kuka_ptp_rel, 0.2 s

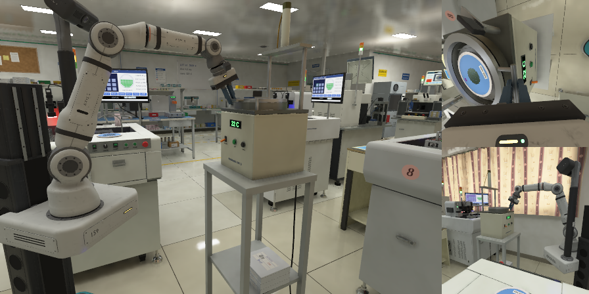R joints -48 14 79 -2 60 -86, 474 445 852, 33 31 -89, -63 -63 -45, 12. Torso joints 410. Camera 740 -570 868, -29 93 -21, 95 30 1

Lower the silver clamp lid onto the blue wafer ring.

PTP_REL {A1 0.00, A2 0.02, A3 -0.02, A4 0.01, A5 0.02, A6 -0.05}
GRIP(31.6)
